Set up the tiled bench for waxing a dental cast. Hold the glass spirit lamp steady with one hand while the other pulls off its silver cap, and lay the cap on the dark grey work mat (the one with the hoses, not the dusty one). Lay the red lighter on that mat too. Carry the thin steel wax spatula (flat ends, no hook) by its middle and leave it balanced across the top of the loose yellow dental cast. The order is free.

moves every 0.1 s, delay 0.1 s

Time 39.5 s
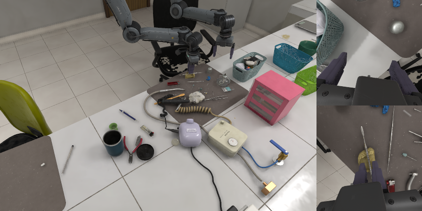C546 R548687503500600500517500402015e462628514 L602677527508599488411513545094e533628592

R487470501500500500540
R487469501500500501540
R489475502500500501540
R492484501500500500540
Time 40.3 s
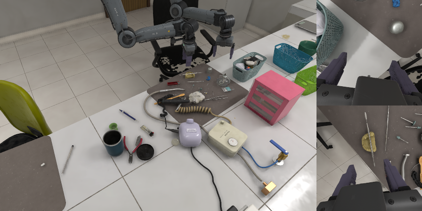C546 R541671504500600500517500402076e456628502 L602677527508599488411513545094e533628591

hold
hold
hold
hold
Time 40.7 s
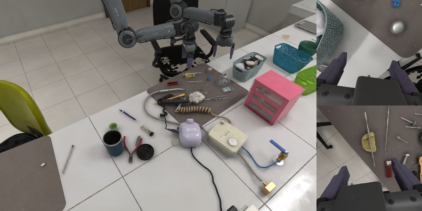C546 R541671504500600500517500402094e456628502 L602677527508599488411513545094e533628591

hold
hold
hold
hold
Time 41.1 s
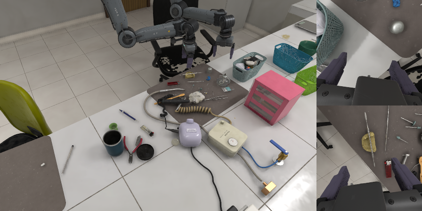C546 R541671504500600500517500402094e456628502 L602677527508599488411513545094e533628591

hold
hold
hold
hold
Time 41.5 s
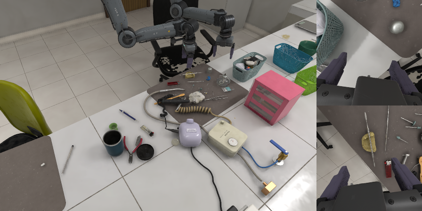C546 R541671504500600500517500402094e456628502 L602677527508599488411513545094e533628591

done
